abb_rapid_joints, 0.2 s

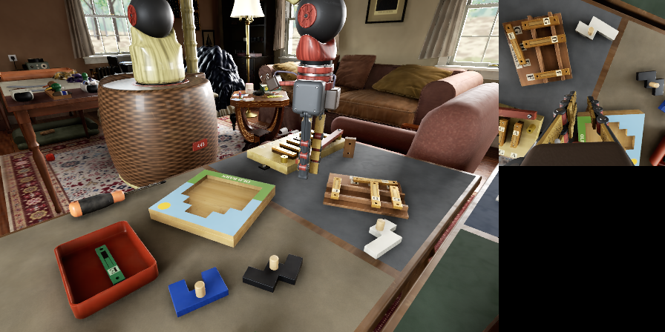R joints 6 24 36 83 -1 36 -18, 617 -68 99, 0 -1 -100, 21 -98 1, 23. Torso joints 252. Camera 850 -544 348, -57 70 -43, 78 63 -1
MoveAbsJ [6.5,24.3,35.8,83.3,-0.7,36.4,-18.1], vmax, fine, tool0;
g_MoveTo 23.4;
Set_torso [251.8];

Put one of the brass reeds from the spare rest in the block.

MoveAbsJ [0.8,27.0,34.4,80.0,0.1,37.9,-16.8], vmax, fine, tool0;
